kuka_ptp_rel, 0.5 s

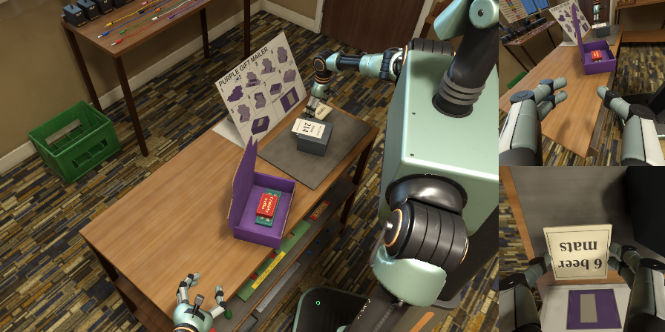R joints -2 52 52 59 -66 -99, 324 -662 873, 0 0 -100, 38 92 0, 84, tips 0 -55 146, 12 47 146, -12 46 146. L joints 9 31 75 97 -92 -20, 468 247 1037, 6 -91 -41, -97 4 -24, 44, tips 0 31 145, 12 -30 147, -12 -30 147. Torso joints 897. Base. Camera 249 622 2010, 18 -62 -77, -96 -27 0

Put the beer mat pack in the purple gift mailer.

R: PTP_REL {A1 -16.03, A2 11.62, A3 27.08, A4 7.17, A5 -0.29, A6 19.06}
R: GRIP(69.5)
R: SET_middle({middle_x 0.0, middle_y 1.2, middle_z 0.7})
L: PTP_REL {A1 0.23, A2 -0.12, A3 -0.26, A4 -0.15, A5 -0.11, A6 -0.01}
L: GRIP(44.9)
